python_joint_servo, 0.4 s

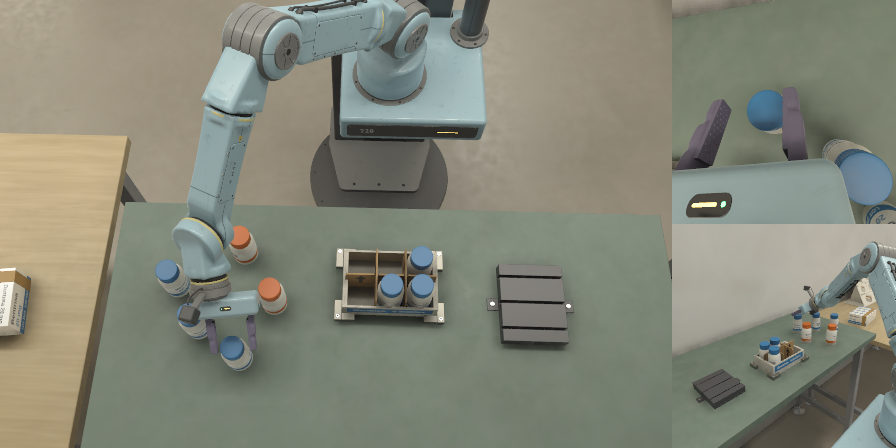R joints 43 49 16 86 80 28 52, 712 -298 115, 83 11 -54, 13 -99 -1, 54. Torso joints 510. Camera 941 -65 1194, -39 -3 -92, -4 100 -2
arm.servo_j([0.748, 0.851, 0.284, 1.503, 1.402, 0.486, 0.906])
arm.gripper.move(0.054)
torso.move(0.510)

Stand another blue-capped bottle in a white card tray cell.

arm.servo_j([0.758, 0.884, 0.308, 1.515, 1.485, 0.468, 0.806])
arm.gripper.move(0.014)
